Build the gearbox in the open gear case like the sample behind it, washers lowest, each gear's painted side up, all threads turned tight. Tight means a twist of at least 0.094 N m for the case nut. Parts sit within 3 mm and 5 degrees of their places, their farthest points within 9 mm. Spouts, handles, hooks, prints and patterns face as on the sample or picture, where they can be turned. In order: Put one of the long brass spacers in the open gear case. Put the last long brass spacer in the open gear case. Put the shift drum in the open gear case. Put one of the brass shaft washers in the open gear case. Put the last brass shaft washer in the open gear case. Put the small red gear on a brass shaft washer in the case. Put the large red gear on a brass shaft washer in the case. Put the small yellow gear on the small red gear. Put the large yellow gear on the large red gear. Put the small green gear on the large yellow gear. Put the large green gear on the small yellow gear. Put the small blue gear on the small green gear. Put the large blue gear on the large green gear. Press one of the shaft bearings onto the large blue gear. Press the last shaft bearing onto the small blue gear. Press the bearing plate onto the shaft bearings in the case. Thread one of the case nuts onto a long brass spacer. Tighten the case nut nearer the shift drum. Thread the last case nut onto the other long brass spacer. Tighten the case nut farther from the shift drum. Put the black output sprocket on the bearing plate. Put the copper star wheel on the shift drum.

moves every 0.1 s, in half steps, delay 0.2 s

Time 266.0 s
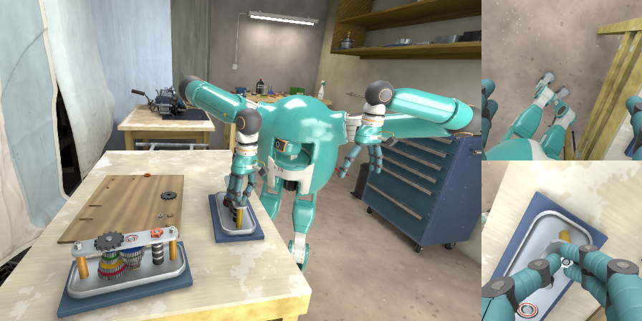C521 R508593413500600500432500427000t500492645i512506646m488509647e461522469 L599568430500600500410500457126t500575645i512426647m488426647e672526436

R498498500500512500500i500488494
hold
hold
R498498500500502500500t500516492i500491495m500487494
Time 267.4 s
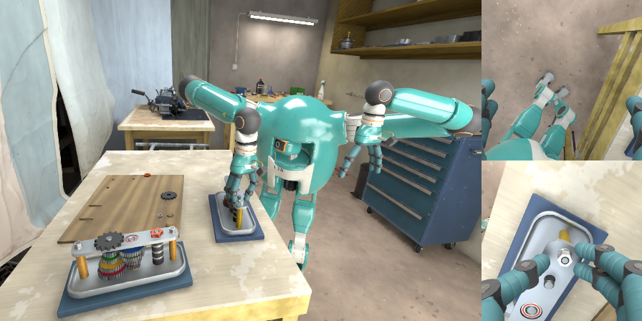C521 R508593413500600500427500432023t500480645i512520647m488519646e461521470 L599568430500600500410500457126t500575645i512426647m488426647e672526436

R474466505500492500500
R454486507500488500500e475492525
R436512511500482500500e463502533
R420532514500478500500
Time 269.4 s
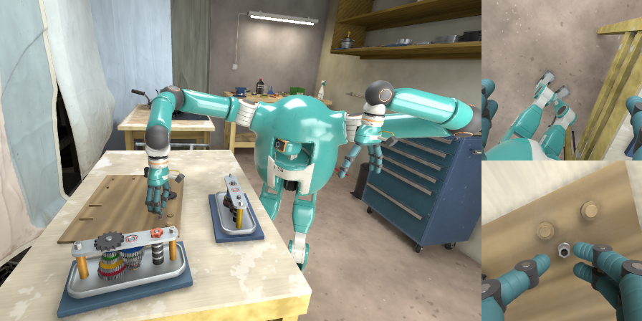C521 R443612425500600500482500402022t500480645i512519647m488519646e435534497 L599568430500600500410500457126t500575645i512426647m488426647e672526436

hold
R502500500
R502502498
hold
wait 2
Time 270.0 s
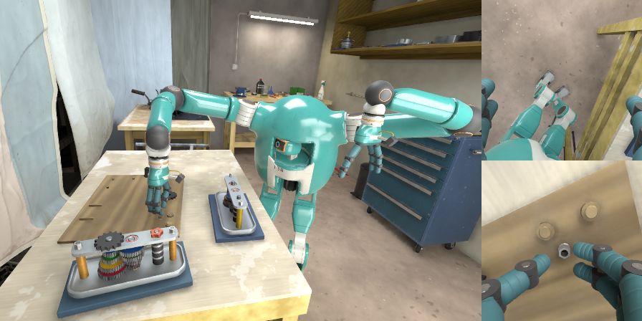C521 R443612425500600500481500402022t500480645i512519647m488519646e436534497 L599568430500600500410500457126t500575645i512426647m488426647e672526436

R498514500500504500500
R496528500500506500500e504506494
R498530500500504500500e502506496
R500522500e500504496
R500514500
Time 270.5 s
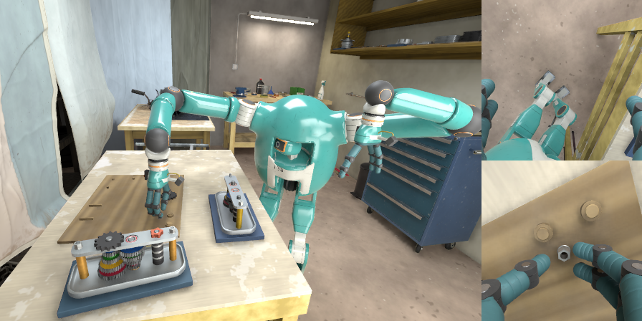C521 R443616425500600500479500402022t500480645i512519647m488519646e436535496 L599568430500600500410500457126t500575645i512426647m488426647e672526436

hold
R500502500
hold
Rt500504500i500496500m500496500
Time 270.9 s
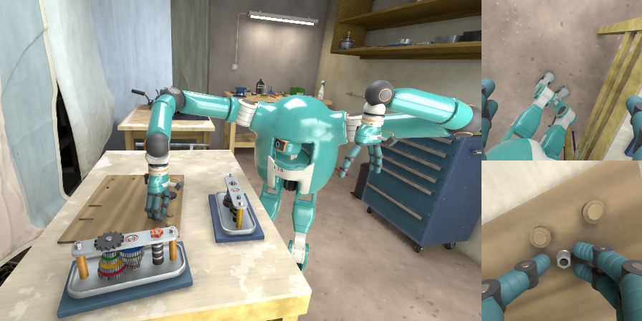C521 R443618425500600500479500402022t500480645i512519647m488519646e436535496 L599568430500600500410500457126t500575645i512426647m488426647e672526436

Ri500495500m500495500
Rt500504500i500495500
Rt500504500i500495500m500495500
Rt500504500i500495500m500495500
Rt500504500i500495500m500495500
Rt500504500i500495500m500495500
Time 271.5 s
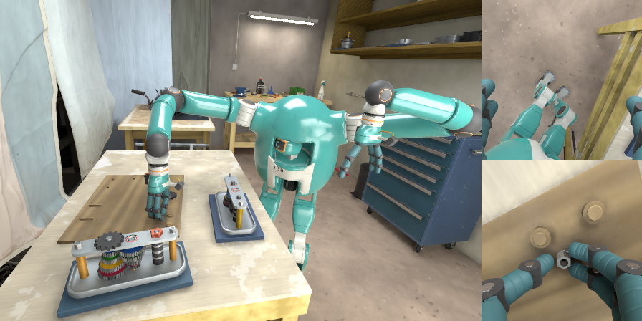C521 R443618425500600500479500402012t500484645i512513647m488513647e436535496 L599568430500600500410500457126t500575645i512426647m488426647e672526436

Rt500504500i500495500m500495500
Rt500499500i500494500m500495500
Rt500502499i500498499m500499499
Rt500505498i500497498m500497498
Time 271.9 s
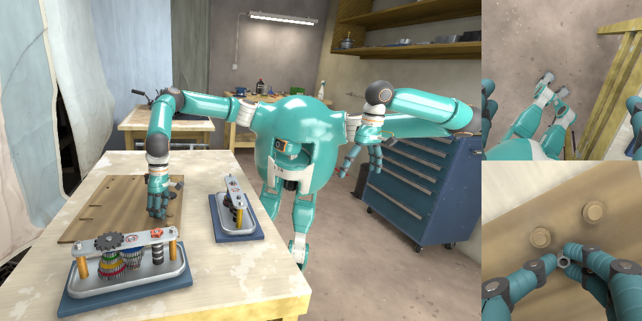C521 R443618425500600500479500402004t500487646i512509647m488509647e436535496 L599568430500600500410500457126t500575645i512426647m488426647e672526436

Rt500510496i500496497m500496497
R500500502i500495497m500495497
R500490502500498500500m500494498
R504476502500490500500i500494498
